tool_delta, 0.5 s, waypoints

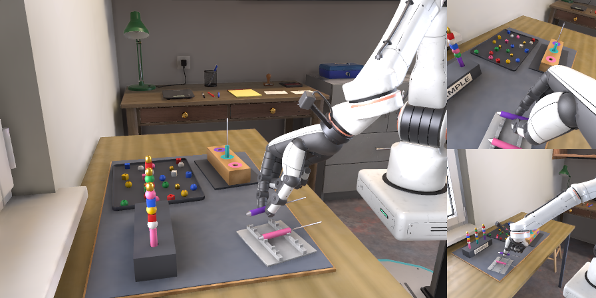R 89 362 693, -37 89 -26, -40 10 91, 0, tips 21 52 176, 23 80 178, 9 62 96, -14 58 85, -30 58 77. Base. Camera 427, 0 33 94, 100 0 0

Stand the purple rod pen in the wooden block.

R515582477496463499500t501510497i501491497m500501493r500501495l500501496 B500500500
